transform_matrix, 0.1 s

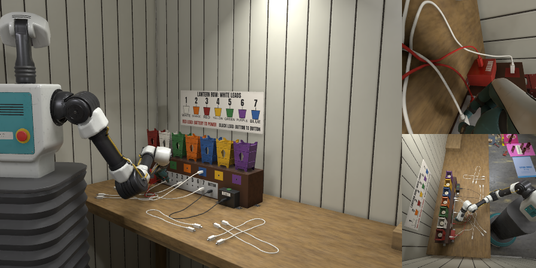R 560 -370 47, 53 -38 -76, 58 81 -1, 1, tips 16 36 124, 16 58 126, 6 45 63, -10 43 56, -22 42 51. Base. Camera -1153 -689 530, 99 8 -14, 8 -100 0
matrix: -0.620 0.581 0.527 0.560 0.437 0.814 -0.383 -0.370 -0.651 -0.007 -0.759 0.047; gripper: 0.001; thumb: 0.016 0.036 0.124; index: 0.016 0.058 0.126; middle: 0.006 0.045 0.063; ring: -0.010 0.043 0.056; little: -0.022 0.042 0.051
base: 0.000 0.000 0.000

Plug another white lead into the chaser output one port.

matrix: -0.620 0.581 0.527 0.565 0.436 0.814 -0.383 -0.373 -0.652 -0.007 -0.759 0.047; gripper: 0.000; thumb: 0.017 0.045 0.121; index: 0.018 0.047 0.122; ring: -0.011 0.043 0.055
